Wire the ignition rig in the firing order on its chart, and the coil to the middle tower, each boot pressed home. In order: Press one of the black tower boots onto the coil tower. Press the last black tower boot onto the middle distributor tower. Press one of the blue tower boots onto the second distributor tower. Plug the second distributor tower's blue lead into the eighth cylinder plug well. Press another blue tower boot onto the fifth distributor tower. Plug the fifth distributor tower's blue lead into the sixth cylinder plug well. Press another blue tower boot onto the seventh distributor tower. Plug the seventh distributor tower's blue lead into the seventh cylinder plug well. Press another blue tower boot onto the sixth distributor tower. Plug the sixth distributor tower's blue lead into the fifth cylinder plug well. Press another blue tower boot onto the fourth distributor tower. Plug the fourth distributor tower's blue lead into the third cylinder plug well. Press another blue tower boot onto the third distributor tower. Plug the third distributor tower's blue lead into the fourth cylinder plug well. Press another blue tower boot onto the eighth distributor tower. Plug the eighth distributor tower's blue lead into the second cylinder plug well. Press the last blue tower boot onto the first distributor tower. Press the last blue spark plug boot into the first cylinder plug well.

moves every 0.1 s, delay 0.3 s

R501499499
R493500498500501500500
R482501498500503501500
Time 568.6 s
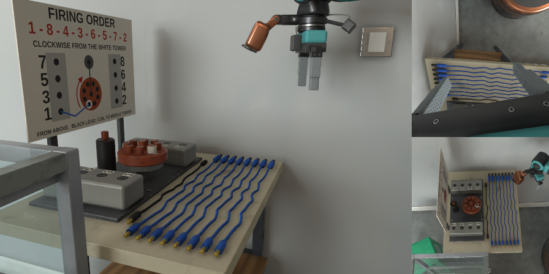C513 R562516459500600500494500400110

R464503498501506503500
R450507498502511504500
R440509499503515506500
R436510498504518507500
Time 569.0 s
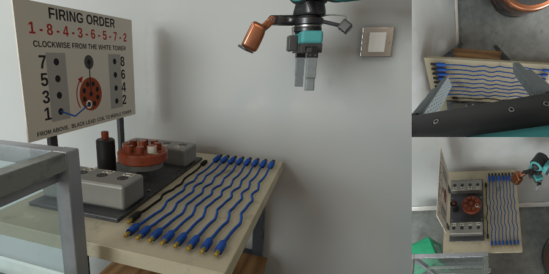C513 R558517459500600500492500400110

R434506497504519508500
R434502494504520508500
R434496493504520508500
R434494492505520508500
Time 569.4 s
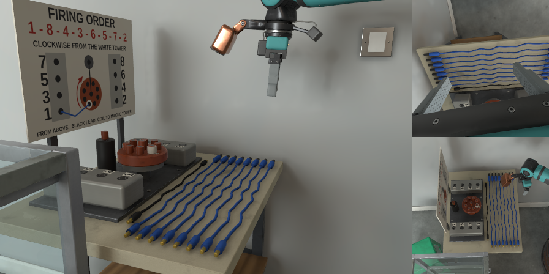C513 R538520459494600504475502403110

R435494493504520508500
R435497494504521507500
R436499496503522506500
R437501496502522505500
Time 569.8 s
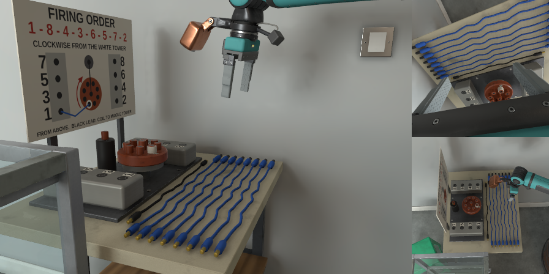C513 R515520457487599511452504412110

R438500496502522505500
R438501494501522504500
R443500494501520503500
R450501494501516503500
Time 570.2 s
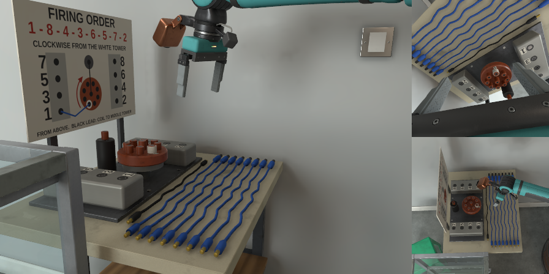C513 R492520456485597518431503428110

R462500496501512502500
R474499497501508502500
R484499498
hold
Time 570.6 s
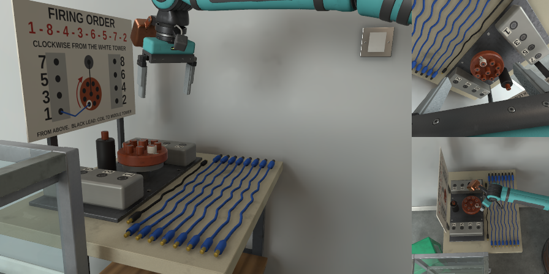C513 R473521455487597522416501446110

hold
hold
hold
hold
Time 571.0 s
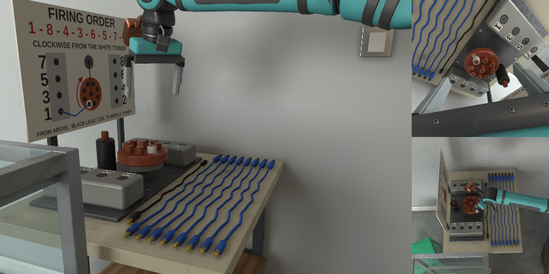C513 R467521454487596524413500450110

hold
R502497498
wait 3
R501500498500501500460
R500508493497504500460
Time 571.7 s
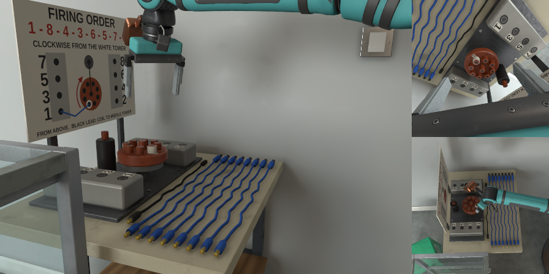C513 R467520454486596524413500450110

R499517487494507500460
R498529481490511500460
R497535476487514500460
R497538472484517500470
